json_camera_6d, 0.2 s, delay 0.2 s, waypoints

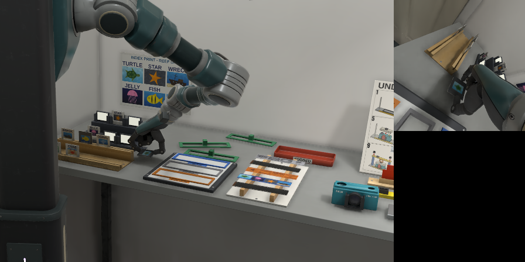R -156 73 1792, -3 92 39, -96 -13 25, 26, tips 16 19 106, 16 77 107, 6 44 64, -10 42 58, -22 41 52. Base. Camera 651, 4 -95 -31
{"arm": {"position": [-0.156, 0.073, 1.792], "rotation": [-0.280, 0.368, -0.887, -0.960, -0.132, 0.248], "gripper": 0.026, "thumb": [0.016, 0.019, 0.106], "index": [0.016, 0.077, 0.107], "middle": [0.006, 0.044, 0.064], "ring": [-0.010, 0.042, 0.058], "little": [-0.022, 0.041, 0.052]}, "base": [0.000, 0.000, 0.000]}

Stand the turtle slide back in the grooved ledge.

{"arm": {"position": [-0.156, 0.068, 1.791], "rotation": [-0.497, 0.332, -0.802, -0.868, -0.194, 0.457], "gripper": 0.011, "thumb": [0.016, 0.022, 0.106], "index": [0.017, 0.073, 0.107], "middle": [0.006, 0.044, 0.064], "ring": [-0.010, 0.042, 0.057], "little": [-0.021, 0.040, 0.052]}, "base": [-0.001, 0.000, -0.001]}
